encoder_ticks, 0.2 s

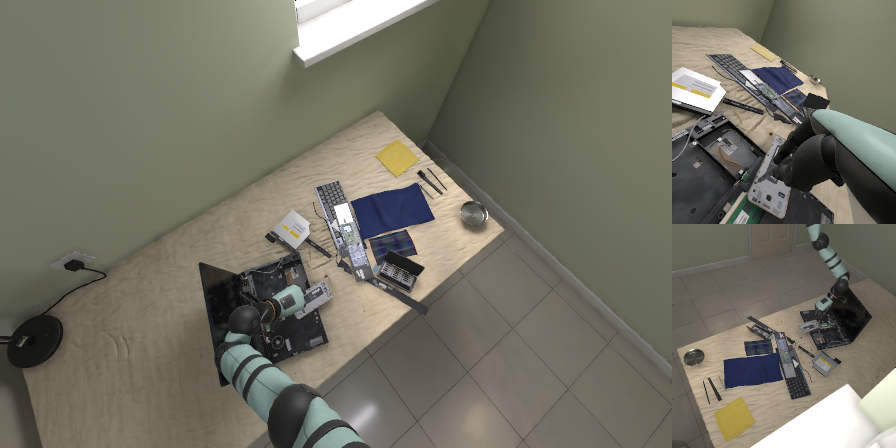R joints -29 26 34 76 -56 57, 420 13 876, 8 -2 -100, -9 -100 1, 0, tips 15 39 124, 21 53 126, 5 51 124, -12 43 55, -28 40 51. Torso joints 596. Base. Camera 246 -34 1777, 30 -22 -93, -59 -81 0
1723,2349,2439,2918,1410,2702,0,15,39,124,21,53,126,5,51,124,-12,43,55,-28,40,51,596,0,0,2048

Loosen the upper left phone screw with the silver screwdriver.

1725,2348,2436,2909,1411,2706,0,16,54,118,20,42,121,5,45,121,-12,42,56,-27,40,51,596,0,0,2048
